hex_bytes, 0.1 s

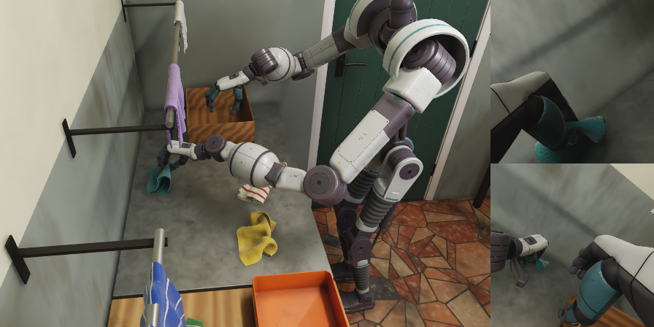R -98 848 1487, -26 97 -3, -96 -26 -9, 64, tips 22 16 153, 30 100 155, 6 100 155. L -321 1023 1348, -56 83 8, 82 56 -12, 5, tips 16 -39 153, 26 -64 155, 6 -65 155. Base. Camera 1913, 0 60 80, 100 1 0

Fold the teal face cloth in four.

80080080080080080076E8008008008008008008008008007F8867805800800800FFF800800800800800800800800800800800800
